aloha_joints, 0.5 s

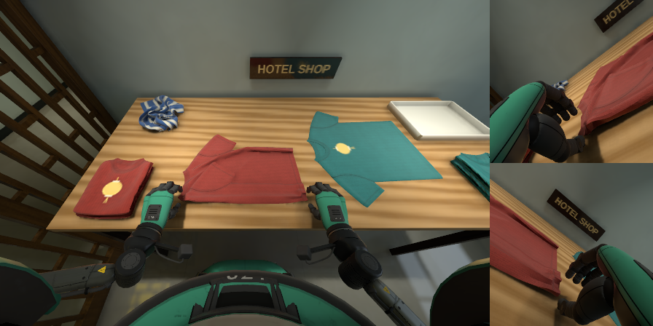R joints -46 34 -8 137 -59 -30 80, 338 -213 833, 57 0 -82, 82 -1 57, 32, tips 15 23 124, 21 71 125, 4 70 125, -12 71 122, -28 72 109. L joints 18 77 -81 137 -55 -70 113, 340 216 833, 58 0 -82, -82 0 -58, 32, tips 14 -23 124, 21 -70 125, 4 -70 125, -12 -70 122, -28 -73 109. Torso joints 277. Base. Head 0 48. Camera 116 0 1323, 60 0 -80, 0 -100 0
[0.317, 1.338, -1.407, 2.386, -0.955, -1.221, 1.971, 0.33, 0.014, -0.023, 0.124, 0.021, -0.070, 0.125, 0.004, -0.070, 0.125, -0.012, -0.070, 0.122, -0.028, -0.073, 0.109, -0.808, 0.585, -0.146, 2.390, -1.025, -0.518, 1.395, 0.33, 0.015, 0.023, 0.124, 0.021, 0.071, 0.125, 0.004, 0.070, 0.125, -0.012, 0.071, 0.122, -0.028, 0.072, 0.109, 0.277, 0.000, 0.000, 0.000, 0.001, 0.839]

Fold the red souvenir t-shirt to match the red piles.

[0.392, 1.467, -1.327, 2.394, -0.814, -1.078, 2.008, 0.33, 0.015, -0.024, 0.124, 0.021, -0.070, 0.125, 0.004, -0.069, 0.125, -0.012, -0.070, 0.122, -0.028, -0.072, 0.109, -0.715, 0.784, -0.071, 2.403, -0.732, -0.609, 1.339, 0.33, 0.015, 0.023, 0.124, 0.021, 0.071, 0.125, 0.004, 0.070, 0.125, -0.012, 0.071, 0.122, -0.028, 0.072, 0.109, 0.276, 0.000, 0.000, 0.000, 0.000, 0.838]
